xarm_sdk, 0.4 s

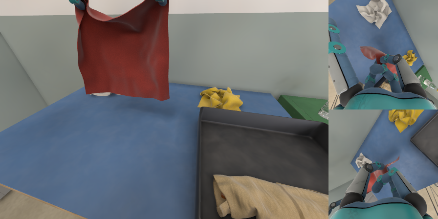R 467 80 315, 52 0 -86, -85 13 -51, 0, tips 0 -6 122, -18 0 79, 0 7 122, -101 0 103. L 479 266 317, 43 0 -90, 90 7 43, 0, tips 0 -1 117, 98 0 106, 0 -13 126, 17 0 79. Base. Head 11 35. Camera 163 18 277, 80 16 -58, 20 -98 0
right.set_servo_cartesian([466.6, 79.6, 315.1, -149.2, 3.7, -96.6])
right.set_gripper_position(0)
right.move_thumb(0.0, -5.6, 121.8)
right.move_index(-17.7, 0.0, 79.5)
right.move_middle(0.0, 7.3, 122.4)
right.move_ring(-101.5, 0.0, 103.2)
left.set_servo_cartesian([479.3, 265.5, 316.8, 154.4, 1.9, 93.4])
left.set_gripper_position(0)
left.move_thumb(0.0, -0.8, 117.0)
left.move_index(98.1, 0.0, 106.3)
left.move_middle(0.0, -12.7, 126.2)
left.move_ring(17.2, 0.0, 79.1)
base.move(0.0, 0.0, 0.0)
head.move(11.5, 35.4)

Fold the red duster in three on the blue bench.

right.set_servo_cartesian([466.8, 79.5, 315.0, -149.2, 3.8, -96.6])
right.move_thumb(0.0, -1.6, 119.2)
right.move_index(-17.8, 0.0, 79.2)
right.move_middle(0.0, 3.2, 120.4)
right.move_ring(-101.4, 0.0, 102.9)
left.set_servo_cartesian([479.4, 265.4, 316.3, 154.4, 1.9, 93.5])
left.set_gripper_position(1)
left.move_thumb(0.0, -1.1, 115.8)
left.move_index(97.6, 0.0, 107.0)
left.move_middle(0.0, -9.3, 124.9)
left.move_ring(17.3, 0.0, 79.6)
head.move(11.4, 35.5)
